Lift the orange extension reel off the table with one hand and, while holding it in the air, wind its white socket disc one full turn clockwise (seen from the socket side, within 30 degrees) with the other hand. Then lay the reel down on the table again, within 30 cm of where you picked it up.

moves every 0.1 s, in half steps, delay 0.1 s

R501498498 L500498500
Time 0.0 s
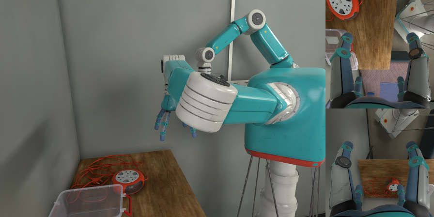C515 R550558497499600500443500418126t500427623i572500623m500572623r428500623e610470519 L510564419501600500557500582126t500573623i573500623m500427623r427500623e521524349

Lt500503499i503500499m500497499r497500499
Lt500512494i512500494m500488494r488500494
R502498501 L503496499t500523485i523500485m500477485r477500485
Lt500527479i527500479m500473479r473500479
Lt500520482i522500481m500478481r478500481
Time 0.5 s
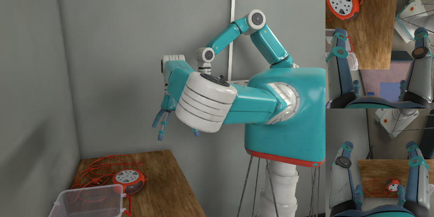C515 R550558497499600500443500418126t500427623i572500623m500572623r428500623e610470519 L510564419501600500557500582126t500584617i583500618m500417618r417500618e521524349

Lt500511489
hold
hold
hold
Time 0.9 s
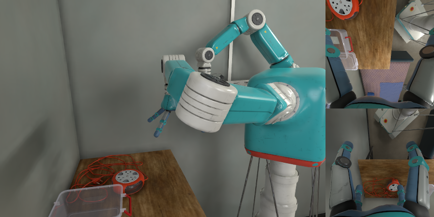C515 R550558497499600500443500418126t500427623i572500623m500572623r428500623e610470519 L510564419501600500557500582126t500604600i604500601m500396601r396500601e521524349

Rt500497499i503500499m500503499r497500499
Rt500488494i513500494m500513494r487500494
Rt500477485i524500485m500524485r476500485
Rt500473479i527500479m500527479r473500479
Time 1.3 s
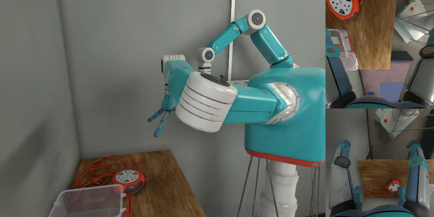C515 R550558497499600500443500418126t500420620i580500620m500580620r420500620e610470519 L510564419501600500557500582126t500604600i604500600m500396600r396500600e521524349

Rt500479482i521500481m500521481r479500481
hold
hold
hold
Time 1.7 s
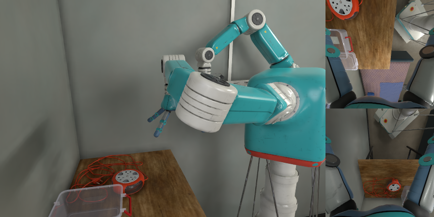C515 R550558497499600500443500418126t500397601i603500601m500603601r397500601e610470519 L510564419501600500557500582126t500604600i604500600m500396600r396500600e521524349

R501494498 L497500501i500500501m500500501r500500501
R498484493501494503500 L487508508t500493507i491500509m500509509r509500509
R494470486500486506500 L471516518t500488509i492500507m500508507r508500507
R490454478499476510500 L448530530498500499500t500490508
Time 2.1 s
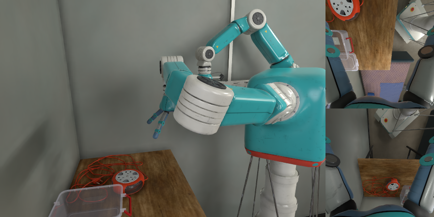C515 R550556496498600500446499416126t500396600i604500600m500604600r396500600e610469519 L508566420501600500557500582126t500600604i599500606m500401606r401500606e520525349

R485442474500470513500 L432540541496500501500t500497500i495500503m500505503r505500503
R484436472501468515500e511492499 L425546545496502501500e456540557
R484436470503466516500e518488497 L425548543496502501500t500503496e465528556
R486438470503466516500 L428548542t500503498i491500506m500509506r509500506
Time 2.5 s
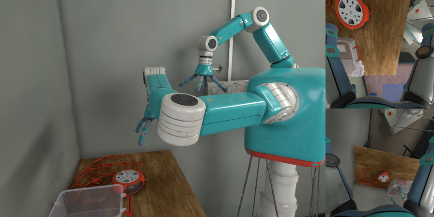C515 R547546491490599500463496407126t500396600i604500600m500604600r396500600e614467519 L495574428502600497558501582126t500592611i592500611m500408611r408500611e510536360

R488442473504466514500 L428552542496500501500t500499500i501500499m500499499r499500499
R485444474506468514500 L428554542495500503500t500499500
R485444474505468516500 L430556541495500503500
R488444473508468515500 L433560537495500503500
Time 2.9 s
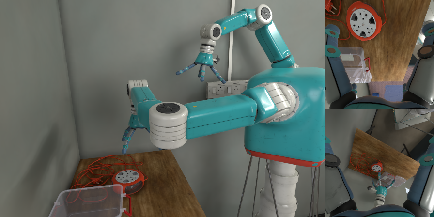C515 R543532485477597499491497400126t500395600i604500600m500604600r396500600e617465518 L478587438502600494558504581126t500592610i591500611m500409611r409500611e504544373

R487446475508468515500 L436564536496502501500i502500499m500498499r498500499
R485450476508468515500 L442572532494502500500
R486452479510470516500 L452576526493502502500
R491464482509476511500 L471560518495500503500
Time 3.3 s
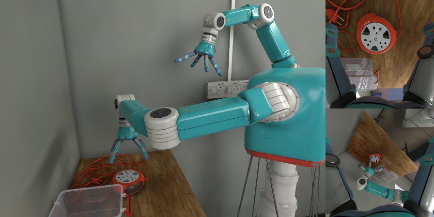C515 R540522480468595498513502401126t500395599i604500600m500604600r396500600e619464518 L466600445503599489558507581126t500592610i592500610m500408610r408500610e501551388

R496476486506484508500 L487540506496500501500
L497520501
hold
L503498499
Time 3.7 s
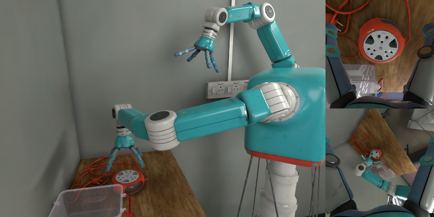C515 R538517478462593498525508404126t500395599i604500600m500604600r396500600e619463517 L462610448503599486559510580126t500592610i593500610m500407610r407500610e501555395

hold
hold
hold
R503496499 L502494501
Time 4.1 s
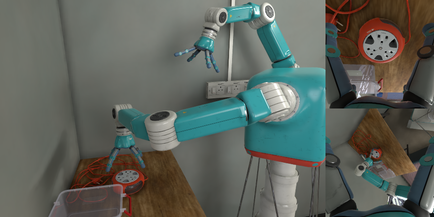C515 R538517478462593498525508404126t500395599i604500600m500604600r396500600e619463517 L462610448502599486559510580126t500592610i593500610m500407610r407500610e501555395

hold
hold
R503496499
hold
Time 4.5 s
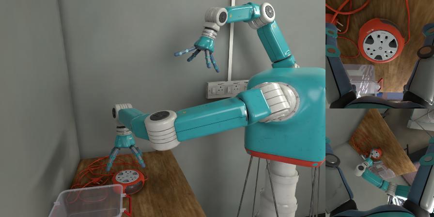C515 R538517478463593498525508403126t500395599i604500600m500604600r396500600e620463517 L462610448502599486559510580126t500592610i593500610m500407610r407500610e501555395

hold
L503506499
L502520501
L503536503t500496503i494500504m500506504r506500504
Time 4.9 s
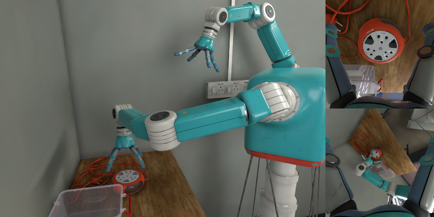C515 R538517478462593498525508403126t500395599i604500600m500604600r396500600e620463517 L462611448502599486558510581126t500592610i593500610m500407610r407500610e501555395

L503544503t500497503i497500502m500503502r503500502
L502550501t500493504i490500506m500510506r510500506
L502550501t500498502i498500501m500502501r502500501
L502544501t500496503i493500504m500507504r507500504
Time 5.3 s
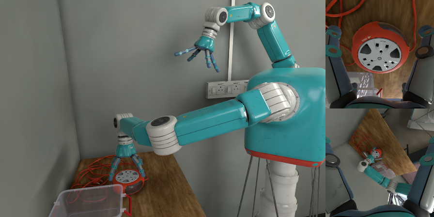C515 R538517478463593498525508403126t500395599i604500600m500604600r396500600e620463517 L462622448503599486558510581126t500587613i587500614m500413614r414500614e502559396

L502536501t500499501i500500501m500500501r500500501
L502524501t500498501i495500503m500505503r505500503
L501514498t500501500i502500499m500498499r498500499
Lt500501500
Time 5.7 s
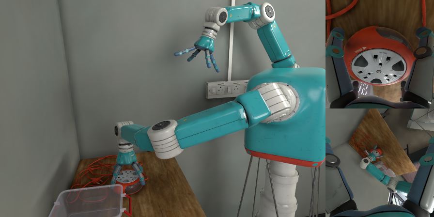C515 R538517478463593498525508403126t500395599i604500600m500604600r396500600e620463517 L462629449503599486558510581126t500585615i583500617m500417617r417500617e503563398

L502500501
Lt500495503i496500503m500504503r504500503
Lt500486509i488500508m500512508r512500508
L501496498t500487508i488500508m500512508r512500508
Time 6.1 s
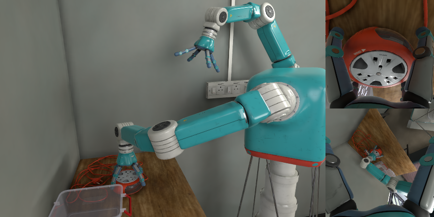C515 R538517478463593498525508403126t500395599i604500600m500604600r396500600e620463517 L463630449503599486558510581126t500584616i584500617m500416617r416500617e503564398

Lt500488505i486500505m500514505r514500505
Lt500499500i496500502m500505502r511500503
Lt500490503i478500507m500524507r522500506
Lt500477505i458500507m500545507r542500507
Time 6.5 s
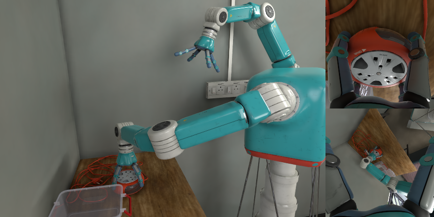C515 R538517478463593498525508403126t500395599i604500600m500604600r396500600e620463517 L462630449502599486558510581126t500575622i577500621m500423620r425500621e503564398

Lt500465505i440500502m500561502r559500502
Lm500561502r559500502
Lr560500501
Lm500560502r559500501
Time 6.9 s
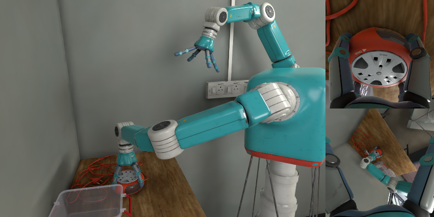C515 R538517478463593498525508403126t500395599i604500600m500604600r396500600e620463517 L462630449502599486558510581126t500571623i573500622m500425621r426500622e503564398

hold
hold
R499490496501494503500 L503484499i445499501m499560502r559499501
R495480490504486506500 L504466501
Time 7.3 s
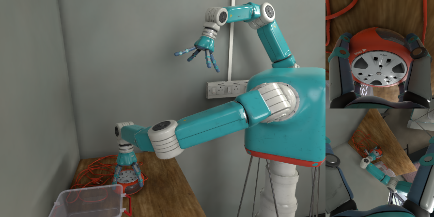C515 R538517478462593498525508404126t500395599i604500600m500604600r396500600e620463517 L463630449502599486558510581126t500571623i573500622m500425621r426500622e503564398

R492468485509480511500 L508444507505490497500i445499502m499560502r559499502
R491462482512474514500 L514430509508478494500i445499502m499560502r559499501
R490458480514470515500 L517432507509472492500i445499502m499560502r559499501
R487460481514470515500 L517438507509468492500i445498502m499560502r559498501
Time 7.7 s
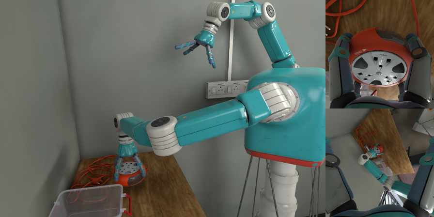C515 R536510474455589498540518410126t500395599i604500600m500604600r396500600e620463516 L465618450506599490550506587126t500571623i573500622m500425621r426500622e502560396

R487464481514472515500 L518444510509466490500i445498502m499560502r559498501
R489464482516472516500 L520444511508466488500t500467504i445498502m498560502r559498501
R488466484516472516500 L522446511506466487500i445498502m498560502r559498501
R488466484516472516500 L522446511506466487500i445498502m498560502r559498501
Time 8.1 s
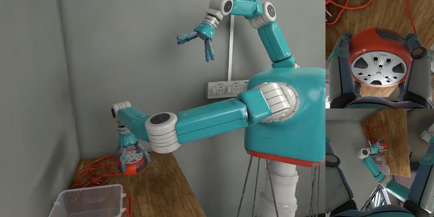C515 R532502471446584497556533424126t500395599i604500600m500604600r396500600e620463515 L469607452516599498527497596126t500571623i573500622m500425621r426500622e501556393

R488470486518474516500 L522448511506468487500i445498502m498560502r559498501
R490470484520474517500 L524446512504468487500i446498502m498560502r559498501
R490472484520474515500e492504504 L525446514504468487500i446498502m498560502r559498501
R489474488519476514500e486508510 L525444514505468485500i446497502m498561502r559497501e498480493
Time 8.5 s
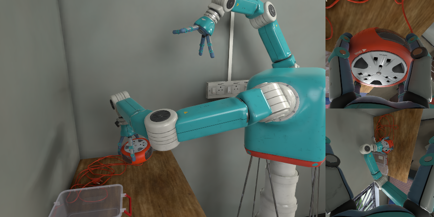C515 R529496467437578497565549442126t500395599i604500600m500604600r396500600e620463513 L474596455525597507502492600126t500571622i573500622m500425621r426500622e501553392

R488476490520476515500e492506506 L527444515503466484500i446497502m498561502r559497501e496478492
R489476488520476517500 L529444515501468484500i446497502m497561502r559497501e497480497
R492476487522476517500 L531440516502468482500t499467504i446497502m497561501r559497501
R490478491522478516500 L531436516502468482500t499467504i446497502m497561501r559497501
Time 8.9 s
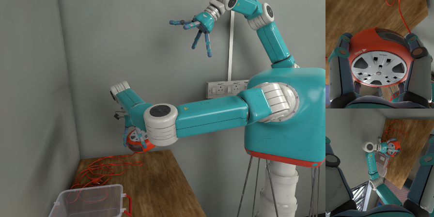C515 R526491465430571496567564463126t500395599i604500600m500604600r396500600e618464514 L480584459533593515477492597126t500571622i573500622m500425621r426500622e500549391

R488482490522478516500 L534436519502470482500t499467504i446497502m497561501r559497501
R490484491522478516500 L536434520500470481500t499467504i446497502m497561501r559497501e497466497
R492484493524480516500 L539428521498470480500t499467504i446496502m497561501r559497501
R492484493526480517500 L541424522498470479500t499467504i446496502m497561501r559496501
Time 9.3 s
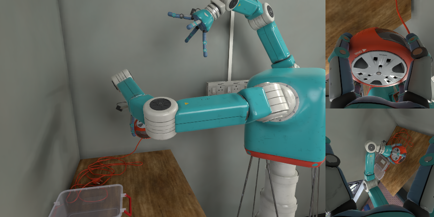C515 R523488463423563495563576486126t500395599i604500600m500604600r396500600e618464514 L487570463541588524454498589126t500571622i573500622m500425621r426500622e500544390

R490488493526480517500 L545420525498470479500t499467504i447496502m497561501r559496501
R489490494525482514500 L548414528498472479500t499467504i447496502m497561501r559496501
R490490497527482515500 L551412531498476480500t499467504i447496502m496561501r559496501
R491492495526482517500e493502510 L553412532498478480500t499468504i447496502m496561501r559496501
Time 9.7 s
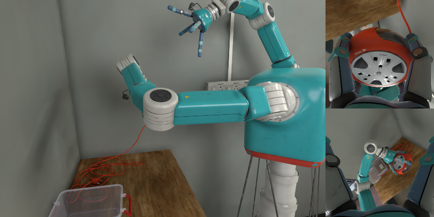C515 R521485462417555496554583510126t500395599i604500600m500604600r396500600e619464514 L497553469549581532437508577126t500571622i573500622m500425621r426500622e499538391

R491494495526484517500e492502512 L553414530497480482500t499468504i447496502m496561501r559496501
R490496497527484515500e498500506 L548420528498484487500t499468504i447496502m496561501r560496501
R494496498522488511500 L538438520499490491500t499468504i447496502m496561501r560496501
R499496497512494508500 L525458512500494494500t499468504i448496502m496561501r560496501
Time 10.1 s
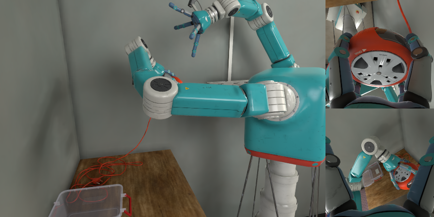C515 R518485462411546495542584533126t500395599i604500600m500604600r396500600e618464515 L507536475553577537429517568126t500571622i573500622m500425621r426500622e499531395

R501498498505498504500 L513478506t499468504i448496502m496561501r560496501
Lt499468504i448496502m496561501r560496501
Lt499468505i448496503m496561501r560496501
Lt499468505i448496503m496561501r560496501
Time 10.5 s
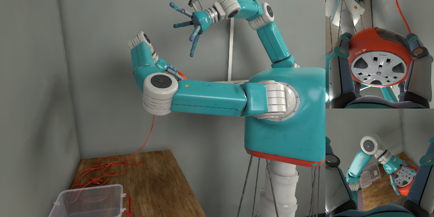C515 R518485462410544495539584537126t500395599i604500600m500604600r396500600e618464515 L510533477554576537428518567126t500571622i573500622m500425621r426500622e499529397

Lt499468505i448496503m496561501r560496501
Lt499468505i449495503m496562501r560496501
Lt499468505i449495503m496562501r560496501
Lt499468505i449495503m496562501r560495501
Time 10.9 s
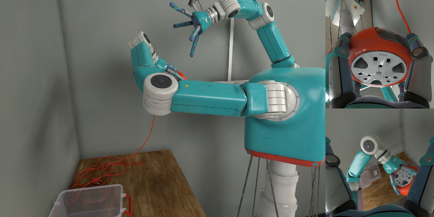C515 R518484462410544495539584537126t500395599i604500600m500604600r396500600e618464515 L510533477554575537428518567126t500572622i573500622m500425621r426500622e499529397

Lt499468505i449495503m496562501r560495501
Lt499468505i449495503m496562501r560495501
Lt499468505i449495503m496562501r560495501
R497500495501496504500 Lt499468505i449495503m495562501r560495501
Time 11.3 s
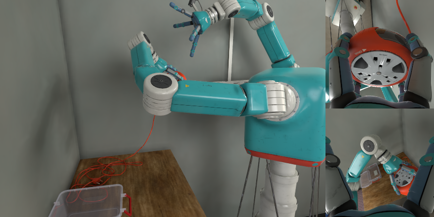C515 R518484462410544495539584537126t500395599i604500600m500604600r396500600e618464515 L510533477554575537428518567126t500572622i573500622m500425621r426500622e499529397

R495504490499494508500e492506506 Lt499468505i450495503m495562501r560495501
R485516493496494511500e482512515 Lt499468505i450495503m495562501r560495501
R477528499494492513500e482512517 Lt499468505i450495503m495562501r560495501
R472536503493492515500e483510513 Lt499468505i450495503m495562501r560495501
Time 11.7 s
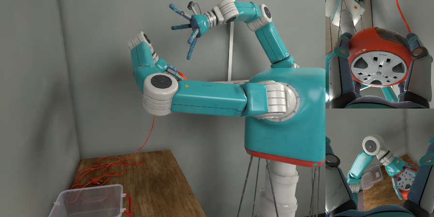C515 R516486461408539492534586537126t500395599i604500600m500604600r396500600e616465516 L510533476554575537428518567126t500572622i573500622m500425621r426500622e499529397

R471540505493492517500e484512510 Lt499468505i450495503m495562501r560495501
R475540505491492514500 Lt499468505i450495504m495562501r560495501
R479536506493494510500 Lt499468505i450495504m495562501r560495501
R486528506496496507500 Lt499468505i451495504m495562501r560495501
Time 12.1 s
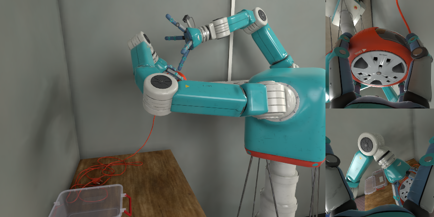C515 R509496462405528484521592533126t500395599i604500600m500604600r396500600e612468519 L510533476554575537428518567126t500572622i573500622m500425621r426500622e499529397

R494524504499498504500 Lt499468505i451495504m495562501r560495501
R501518503 Lt499468505i451495504m495562501r560495501
R507514504e498502508 Lt499468505i451495504m495562501r560495501
R505508504494496498500e498502512 Lt499468505i451495504m495562501r560495501
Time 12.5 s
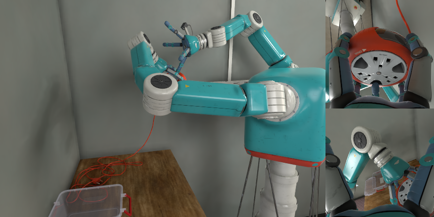C515 R507501463405525482518593532126t500395599i604500600m500604600r396500600e609471522 L510533477554575537428518567126t500572622i573500622m500425621r426500622e499529397

R502504501489494496500 Lt499468505i451494504m495562501r560495501
R497506497483490493500m500503496 Lt499468505i451494504m495562501r560495501
R493508496480488491500 Lt499468505i451494504m495562501r560495501
R489508494480490491500m500504495 Lt499468505i451494504m495562501r560495501
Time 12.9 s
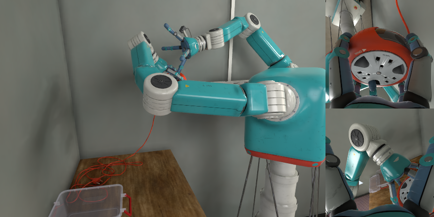C515 R507503463407527474520595525126t500395599i604500600m500603601r396500600e608473526 L510533477554576538428518567126t500572622i573500622m500425621r426500622e499529397

R487508496481494494500 Lt499468505i452494504m495562501r560494501
R485510495485500500500m500504495 Lt499468505i452494504m495562501r560494501
R485510493491504503500 Lt499468505i452494504m495562501r560494501
R487510496496508507500m500504495 Lt499468505i452494504m495562501r559494501
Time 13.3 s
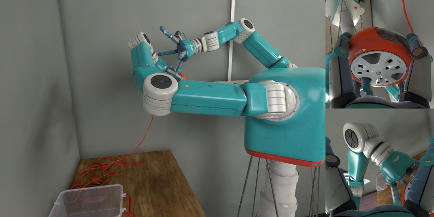C515 R503506462409526468522596514126t500395599i604500600m500604600r396500600e603478530 L509533477554575538428518567126t500572622i573500622m500425621r426500622e499529397

R489508496499510510500m500504494 Lt499468505i452494504m495562501r559494501
R489506496502510513500 Lt499468505i452494504m495562501r559494501
R488504498505512516500m500504494 Lt499468505i452494504m494562501r559494501
R490502499509510518500e487510481 Lt499468505i452494504m494562501r559494501
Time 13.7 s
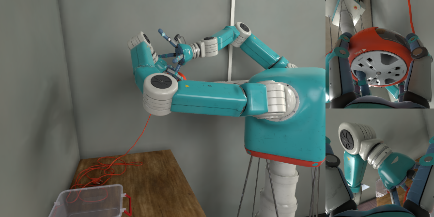C515 R500508462405519475516598513126t500395599i604500600m500605599r396500600e599482529 L509533477554575538428518567126t500572622i573500622m500425621r426500622e499529397

R490502499514508515500 Lt499468505i452494504m494562501r559494501
R492502499517504514500 Lt499468505i453494504m494562501r559494501
R491500503517502512500 Lt499468505i453494504m494562501r559494501
R491500508518500510500m500504494 Lt499468505i453494504m494562501r560494501
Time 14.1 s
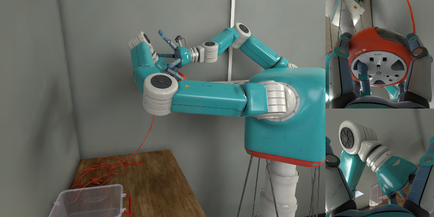C515 R498509462402511481507597522126t500395599i604500600m500605599r396500600e597484525 L510533477554575538428518567126t500572622i573500622m500425622r426500622e499529397

R494498511520498509500 Lt499468505i453494504m494562501r560494501
R498494512521496507500 Lt499468505i453494504m494562501r560494501
R500492513522496503500 Lt499468505i453494504m494562501r560494501
R505492510523496501500m500506492 Lt499468505i454493504m494562501r560494501
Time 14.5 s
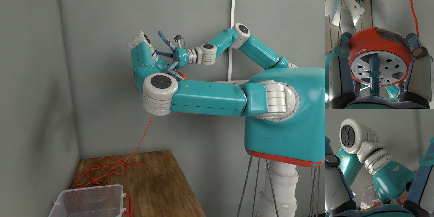C515 R496508464402508481501594534126t500395599i604500600m500603601r396500600e596484525 L510533477554575537428518567126t500572622i573500622m500425622r426500622e499529397

R508492509521498498500m500506491 Lt499468505i454493504m494563501r560494501
R511492506521502498500m500507490e521472480 Lt499468504i454493504m494563500r559494500
R513492504521506498500 Lt499469504i454493504m494563500r559494500
R516492503520512498500m500507489 Lt499469504i454493504m494563500r559494500
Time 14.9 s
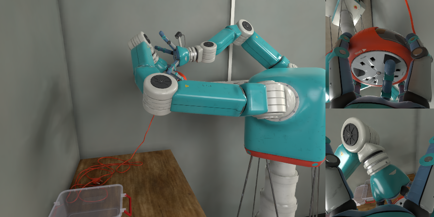C515 R497507465402510482501588548126t500395599i604500600m500603601r396500600e599480523 L510533477554575537428519567126t500572622i573500622m500425622r426500622e499529397

R516492501518514497500 Lt499469504i454493504m494563500r559494500
R517492499513516498500m500507489 Lt499469504i454493504m494563500r559493500
R517492499511518499500m500507489 Lt499469505i454493504m494563500r559493500
R517490499507516498500m500507489 Lt499469505i454493504m494563500r559493500
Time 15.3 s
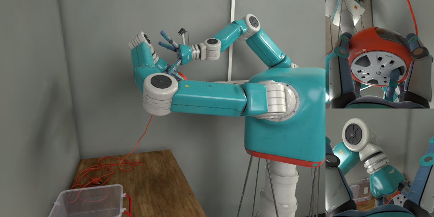C515 R500506466401512492505582556126t500395599i604500600m500604600r396500600e603475516 L510533477554575537428519567126t500572622i573500622m500425622r426500622e499529397

R520488498501514496500m500507489 Lt498469504i454493504m494563500r559493500
R521488498497510495500m500507489 Lt498469504i455493504m494563500r559493500
R522488497493506496500m500507489e518486491 Lt498469504i455493504m494563500r559493500
R520486496485500493500m500507489 Lt498469505i455493504m494563500r559493500
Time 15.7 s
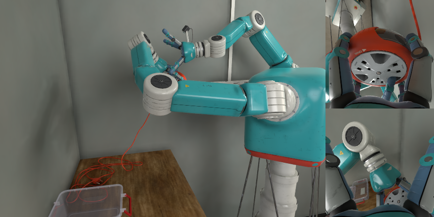C515 R503504466401514502512581557126t500395599i604500600m500605599r396500600e606472511 L510533477554576537428518567126t500572622i573500622m500425622r426500622e499529397

R518486495482494492500m500507489 Lt498469505i455493504m494563500r559493500
R518488497478490491500 Lt498469505i455493504m494563500r559493500
R516494495475486488500 Lt498469505i455493504m494563500r559493500
R510496495471484486500m500507488 Lt498469505i455493504m494563500r559493500
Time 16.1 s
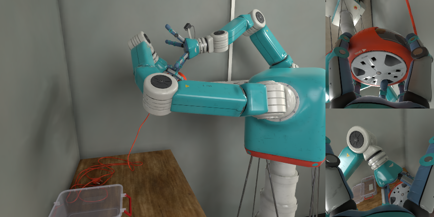C515 R506502465402518496515587547126t500395599i604500600m500605599r396500600e609470515 L510533477554576537428518567126t500572622i573500622m500425622r426500622e499529397

R506498494471482485500 Lt498469505i455493504m493563500r559493500
R504500495477484486500e496508532 Lt498469505i455493504m493563500r559493500
R502502494484490491500 Lt498469505i456493504m493563500r559493500
R502502494491494495500 Lt498469505i456492504m493563500r559493500
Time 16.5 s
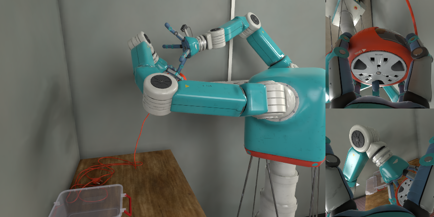C515 R507502464406525479518594530126t500395599i604500600m500605599r396500600e608472525 L510533477554576537428518567126t500572622i573500622m500425622r426500622e499529397

Rm500508487 Lt498469505i456492504m493563500r559493500
Rm500508487 Lt498469505i456492505m493563500r559493501
Rm500508487 Lt498469505i456492505m493563500r559493501
Rm500508487 Lt498469505i456492505m493563500r559493501
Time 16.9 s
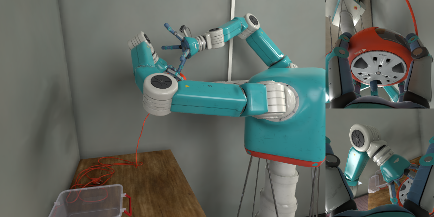C515 R507502463406526476519594528126t500395599i604500600m500605599r396500600e607473526 L510533477554576538428518567126t500572622i573500622m500425622r426500622e499529397

Rm500508487 Lt498469505i456492505m493563500r559493501
Rm500508487 Lt498469505i456492505m493563500r559493501
R501494496 Lt498469505i456492505m493563500r559492501
R500488494m500508486 Lt498469505i456492505m493563500r559492501
R501480492499502497500m500508486 Lt498469505i456492505m493563500r559492501
R502474492m500508486 Lt498469505i456492505m493563500r559492501
